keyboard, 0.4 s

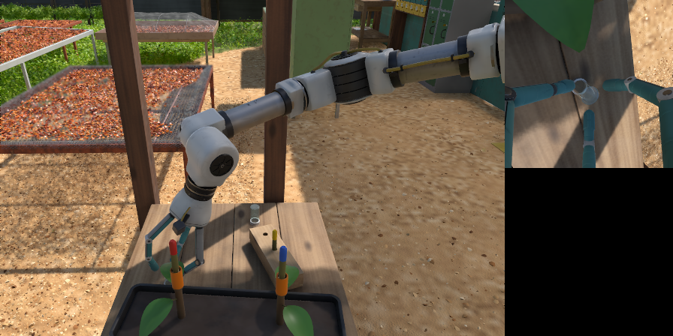R -181 576 634, -37 93 0, -70 -28 65, 42, tips 0 -27 200, 23 14 200, -24 14 199. Base. Camera 1390, 0 47 88, 100 0 0

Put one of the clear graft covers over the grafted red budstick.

> f7
